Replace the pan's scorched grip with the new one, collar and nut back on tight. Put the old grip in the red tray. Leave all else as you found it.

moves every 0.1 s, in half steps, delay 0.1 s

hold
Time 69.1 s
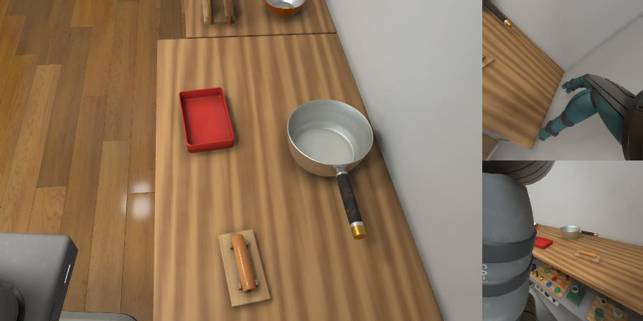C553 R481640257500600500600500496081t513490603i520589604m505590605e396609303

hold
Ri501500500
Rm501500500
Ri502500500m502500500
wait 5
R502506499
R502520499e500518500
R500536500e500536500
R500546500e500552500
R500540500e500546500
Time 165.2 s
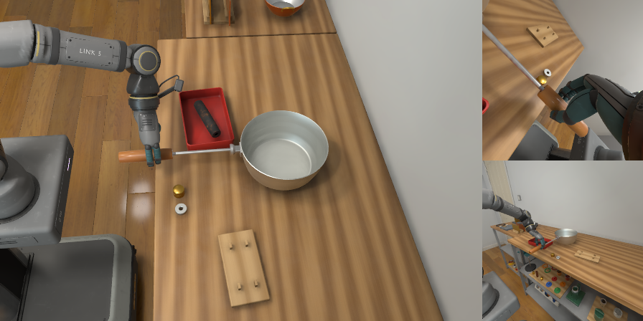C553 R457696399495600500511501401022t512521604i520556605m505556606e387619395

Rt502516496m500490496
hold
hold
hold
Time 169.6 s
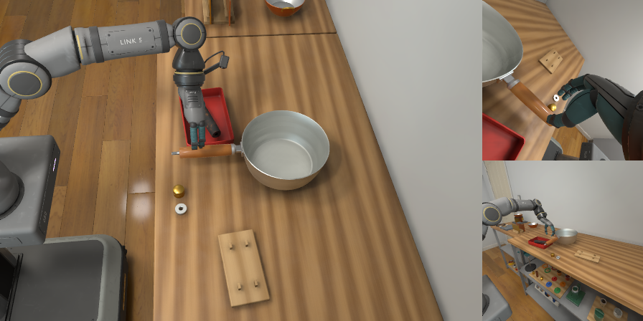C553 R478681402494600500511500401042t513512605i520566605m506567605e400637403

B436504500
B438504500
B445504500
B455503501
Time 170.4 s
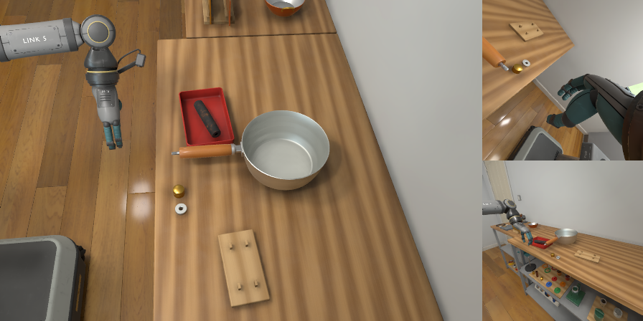C553 R437680401495600500511500401042t513512605i520566605m506567605e360637402

hold
R498498499
hold
hold
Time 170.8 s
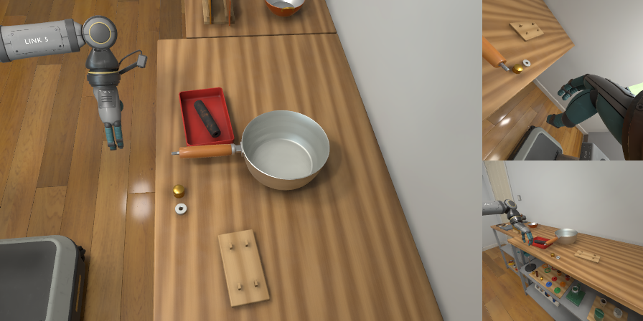C553 R438681401495600500511500401042t513512605i520566605m506567605e360637402

R503500495500496500500
R518502481500476500500
R534506464502452499500
R545508453501436498500
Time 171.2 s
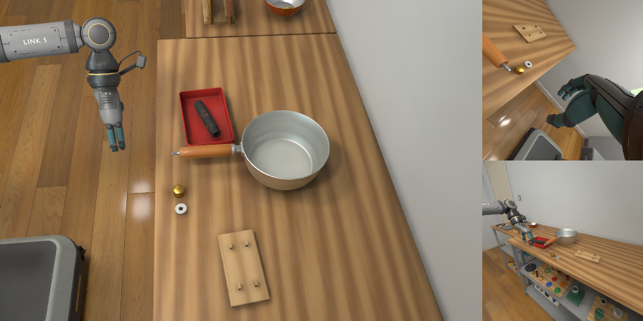C553 R440681399495600499519500402042t513512605i520566605m506567605e360637401

R550510449503430497500
R550510449503428497500
R552510449503428497500
R550510449501428498500
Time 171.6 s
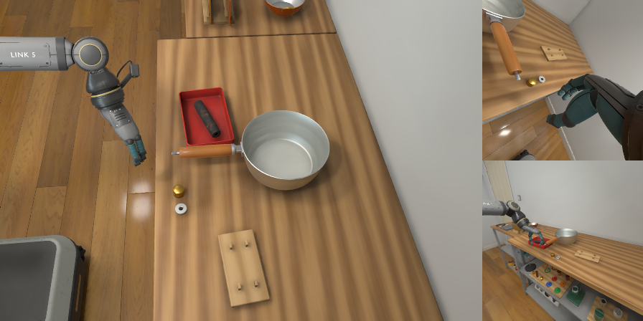C553 R448683391496600499557502418042t513512605i520566605m506567605e357632395

R552510449501428496500
R552512447503428495500
R552512447503430497500
R554520446503430497500
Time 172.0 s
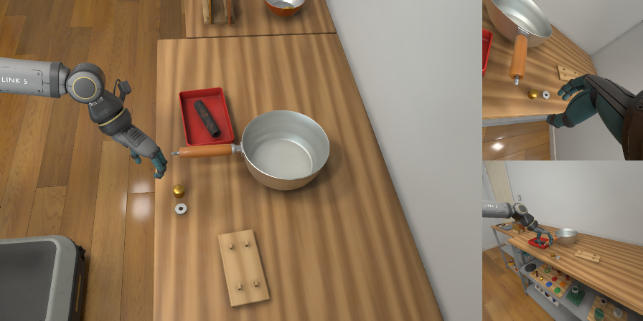C553 R457685382498600499587501450042t513512605i520566605m506567605e356630387

R559534451503432497500
R563568458503442497500
R561596471501458498500
R543582484
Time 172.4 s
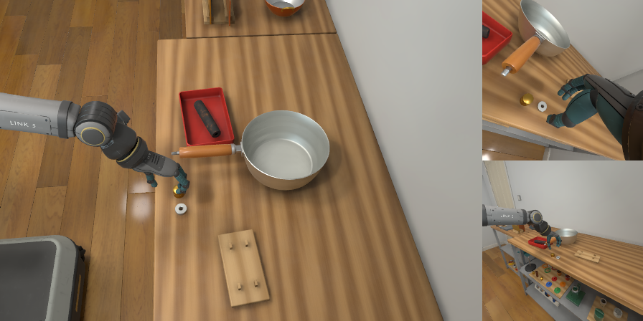C553 R468693374499600500599501487042t513512605i520566605m506567605e362636376

R521544494
R506510498501498498500
hold
hold
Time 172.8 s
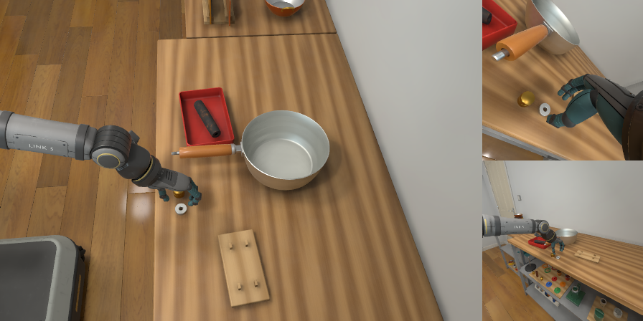C553 R472701373500600500600500493042t513512605i520566605m506567605e368643373

hold
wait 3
R501524502t500502500i500499500m500499500
R501550504499500502500t500508499i499496500m499496499
R501564504t500503500i500499500m500499500
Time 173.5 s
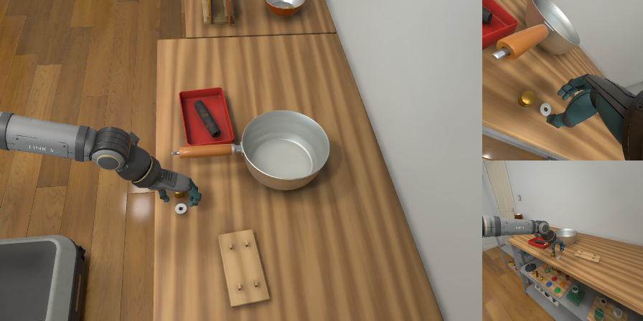C553 R472703373500600500600500493040t513513605i520566605m506566605e368643373

R501556502t500508499i500496500m500496499
R500534500t500498500i501500500m500500501
Ri499500500
Ri500501500m500501500
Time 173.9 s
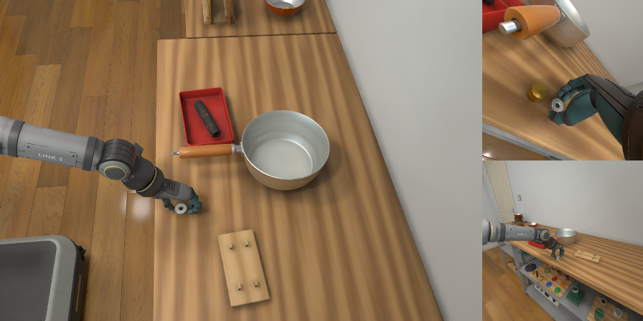C553 R472712373499600499600501493033t513518604i520563605m505563605e370646373

Rm500501500
hold
Rt500502500i500497500m500497500
Rt500505500i500495500m500495500
hold
Rt500504500i500495500m500495500
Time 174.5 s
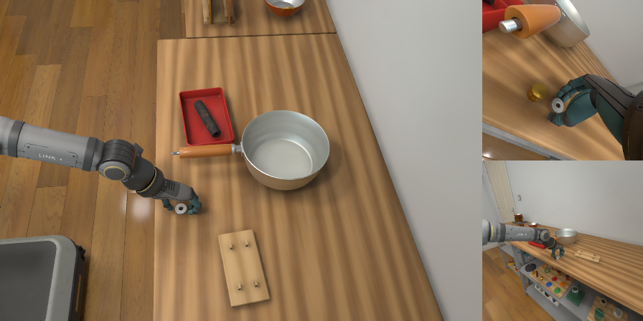C553 R472712373499600499600501493032t513517604i520562605m505561605e370646373

Rt500503500i500495500m500495500
Rt500503500i500495500m500495500
Rt500503500i500494500m500495500
Rt500499500i500494500m500500499
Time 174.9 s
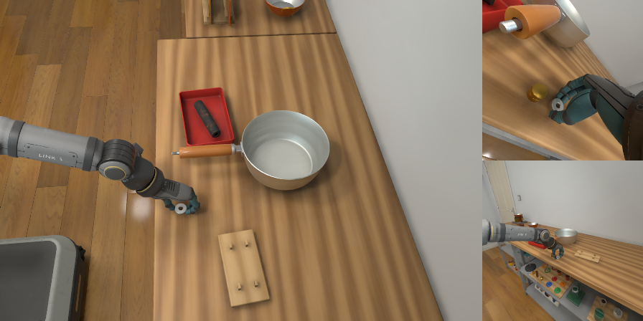C553 R472712373499600499600501493023t513521604i520557606m505556605e370646373

Ri500494500m500501500
Rt500504499i499498499m500498499
Rt501510498i499497498m500495499
Rt501514497i499496498m500493498
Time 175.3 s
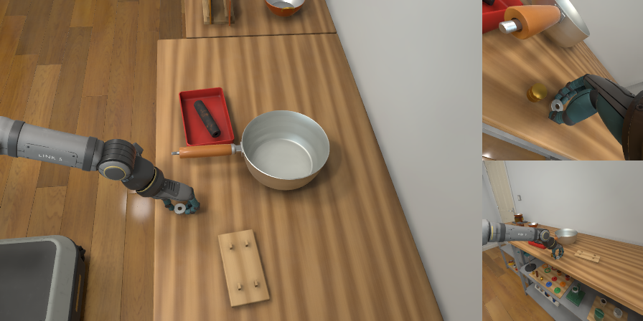C553 R472712373500600499600500493023t513519604i520554606m505556605e370646373

R498496501499498498500m500495498
R495468505501498489500t501511498i499495499
R489438511500498477500
R481436522501498458500
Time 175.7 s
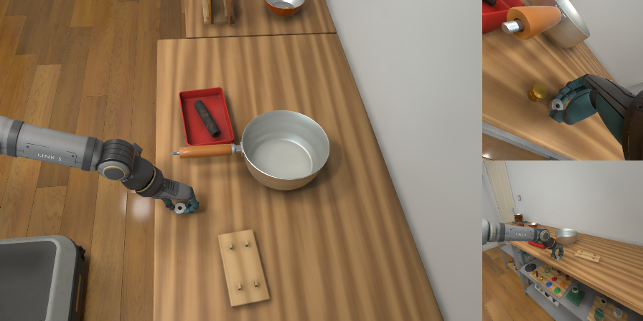C553 R472711374501600499600499494020t513522604i520554605m506555605e369645373

R473458530499496444500
R467482538501494435500
R463490541503492433500
R463490539504492431500
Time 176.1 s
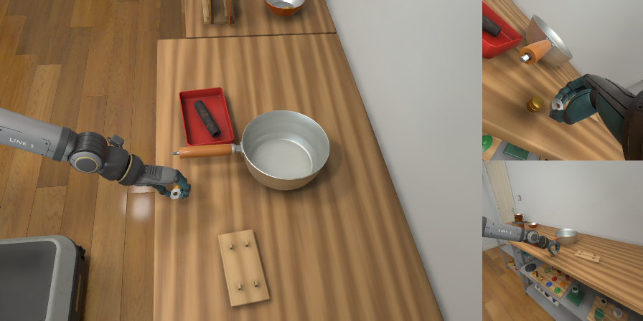C553 R469702378530595500595470496020t513522605i520554605m506554605e359632378

R466490536504494431500
R468492536502494429500
R470496535500494430500
R471498537500494430500
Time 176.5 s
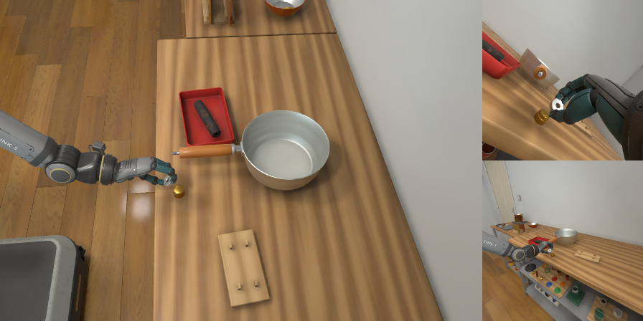C553 R464700386566575504575434499020t513522605i520554605m506554605e356630386

R471498537502494429500
R471500537502494429500
R473500538502494429500
R475500538502494431500
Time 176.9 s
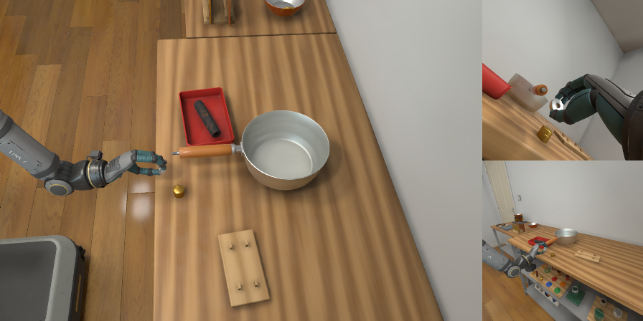C553 R459698392591541507541409501020t513522605i520554605m506554605e364637389

R479500537503494433500
R499502525502496454500
R519502516501498475500
R533500506
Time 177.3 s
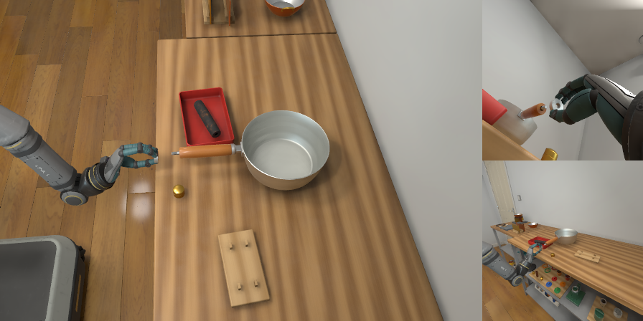C553 R456697398599504511504400500020t513522605i520554605m506554605e373652392

R530500502
R519500501
hold
hold
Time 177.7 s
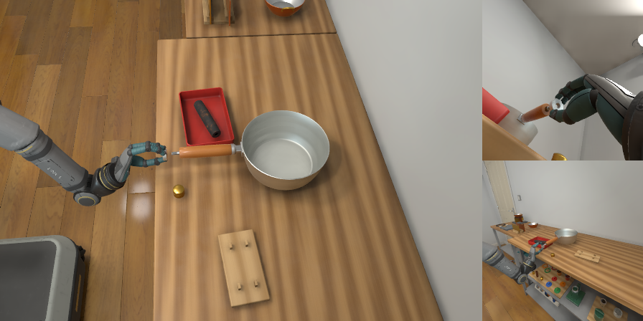C553 R461697399599500511500400500020t513522605i520554605m506554605e375656392

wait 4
R506496500
R513494501
hold
hold
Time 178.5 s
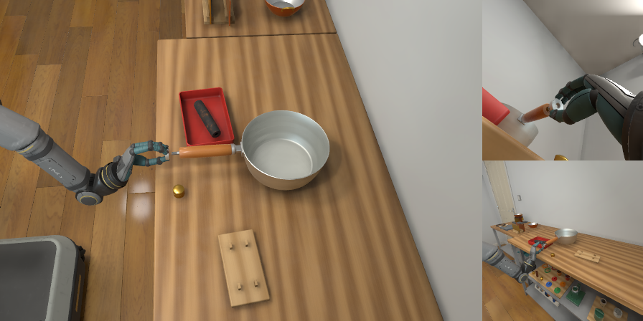C553 R462696400599500511500400500020t513522605i520554605m506554605e375656392

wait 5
R504500499
R510500499
R516500500
R521500501
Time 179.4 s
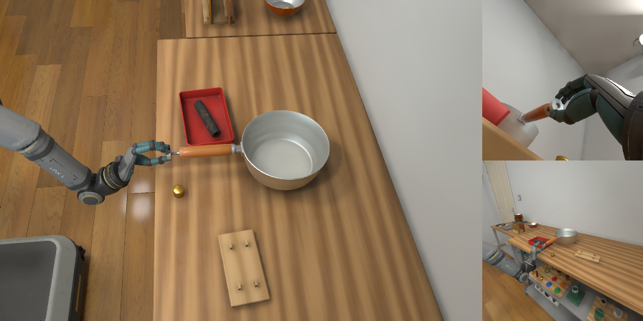C553 R463696400599500511500400500020t513522605i520554605m506554605e375656392

R523500502
R523500502
R517498502
Rt500511497
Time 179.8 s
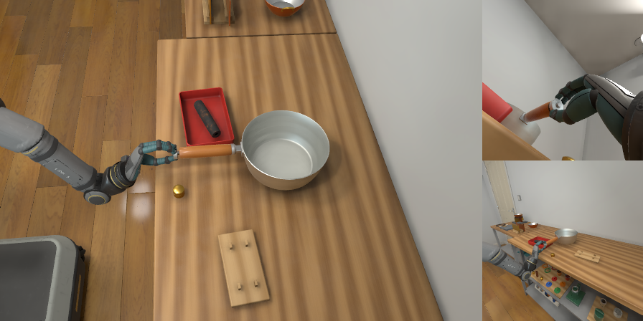C553 R467696400599500511500400500020t513522605i520554605m506554605e376658392

hold
hold
hold
Rt500505499i500497499m500497499
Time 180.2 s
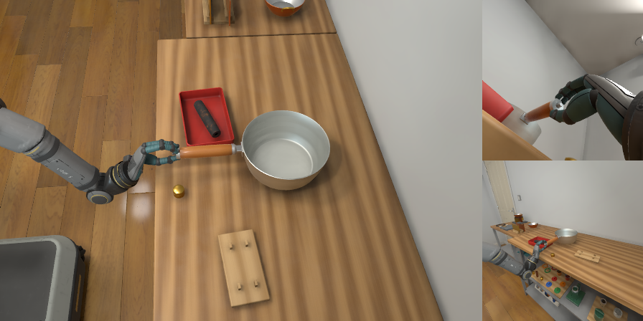C553 R468696400599500511500400500020t513522604i520554605m506555605e376659392

Rt501500500i500500501m500499500
Rt500499500i500501500m500501500
R499500498t500499500i500502500m500502500
Rt500498500i500503500m500503500
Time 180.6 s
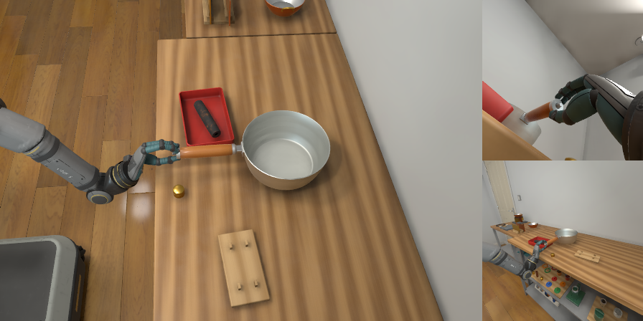C553 R468696400599500511500400500023t513520605i520555606m506556605e376659392

R493500496501500502500t500498500i500503500m500503500
R464500491499500511500t500494500i500508500m500507500
R440498485498502523500t500495500
R449496481496502540500t500497500
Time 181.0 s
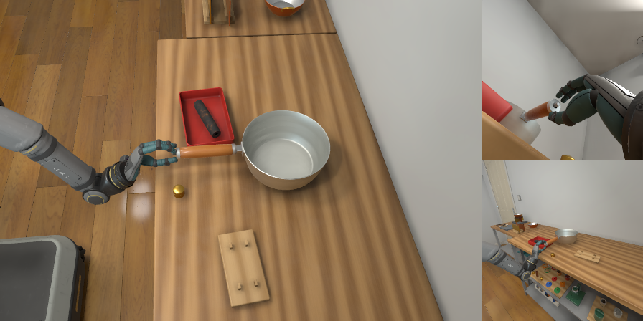C553 R465696400599504511504400500032t513516605i520561606m506561605e376657392

R482496478499502556500
R510496477497504565500m500501500
R520496476498504569500
R520496476496504569500
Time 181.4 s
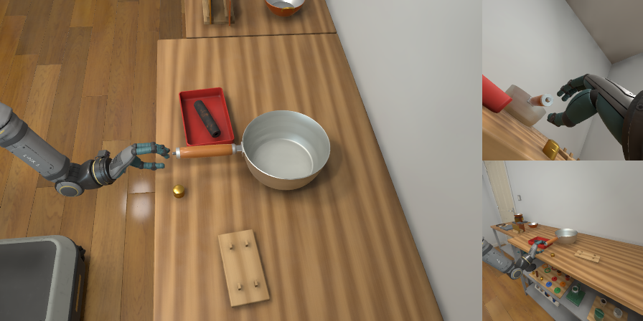C553 R461697396593536509536407502037t513515605i520565606m506564605e367641391

R522498475496504569500
R522500475496504569500
R525500477497504571500
R525500477497504571500
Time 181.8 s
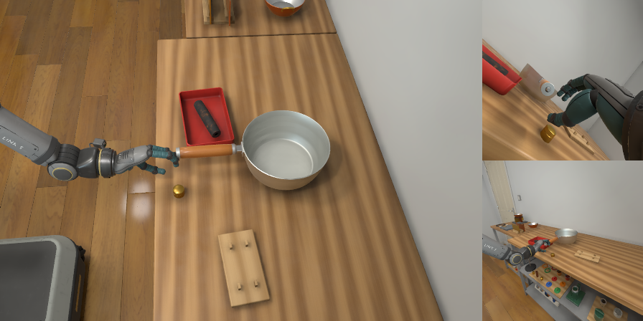C553 R465698392571570506570429503037t513515605i520565606m506564605e357631388

R525502477497504571500
R526504474496504569500
R528504472496504569500
R528500472496506569500
